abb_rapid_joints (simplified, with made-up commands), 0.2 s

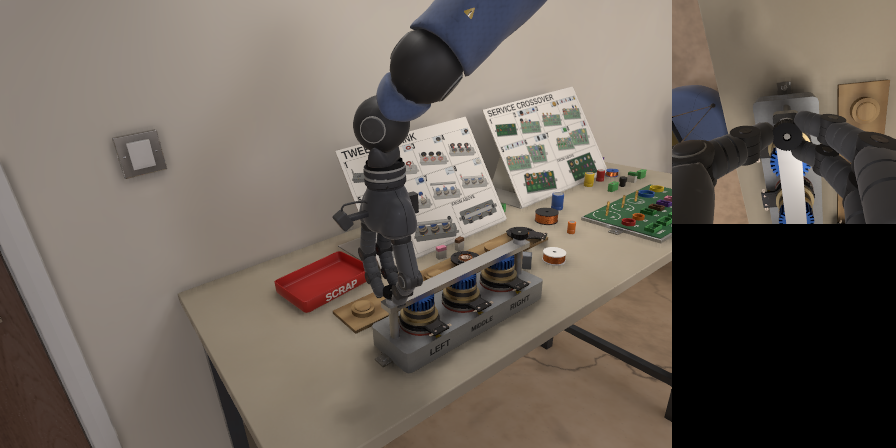R joints 144 -12 -146 100 -15 42 -136, 714 155 994, 0 0 -100, 94 -34 0, 16, tips 0 -20 175, 15 19 177, -15 18 176. Torso joints 581. Base. Camera 296 594 1382, 71 -58 -40, -66 -74 -11
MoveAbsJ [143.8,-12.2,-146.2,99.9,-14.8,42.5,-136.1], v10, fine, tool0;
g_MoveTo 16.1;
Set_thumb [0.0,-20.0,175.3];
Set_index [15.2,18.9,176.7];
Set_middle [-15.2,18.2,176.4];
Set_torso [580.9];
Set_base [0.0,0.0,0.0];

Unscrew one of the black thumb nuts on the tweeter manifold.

MoveAbsJ [143.0,-11.2,-144.8,99.6,-17.2,42.5,-137.1], v30, fine, tool0;
g_MoveTo 7.2;
Set_thumb [0.0,-21.0,175.3];
Set_index [15.2,19.9,176.7];
Set_middle [-15.2,19.2,176.4];
Set_base [0.0,0.1,0.0];
